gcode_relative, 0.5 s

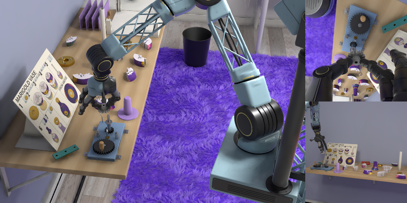R 693 5 213, 12 -23 -97, 89 45 0, 16, tips 0 -20 176, 30 95 177, 0 19 178, -30 95 177. Base. Camera -39 1374 1388, 28 -75 -60, -94 -35 0

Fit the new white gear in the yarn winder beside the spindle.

G91 G1 X-0.9 Y-1.0 Z-34.9 A1.1 B0.4 C-0.5 S1.2
M100 (base) 0.2 0.0 0.1
